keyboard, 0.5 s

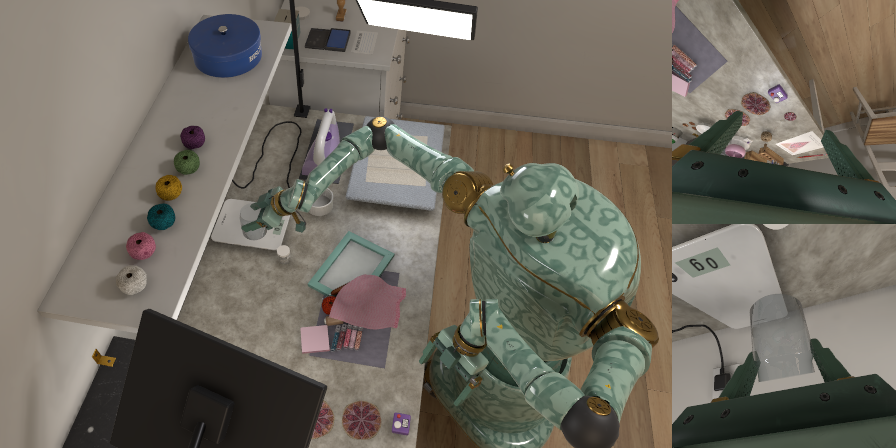R -271 1344 1066, -75 64 18, -23 0 -97, 70. L 209 1294 555, -34 91 -24, 56 0 -83, 110. Camera 1493, -2 79 61, 100 2 0

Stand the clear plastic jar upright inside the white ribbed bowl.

R> d88 w80 e4 x12
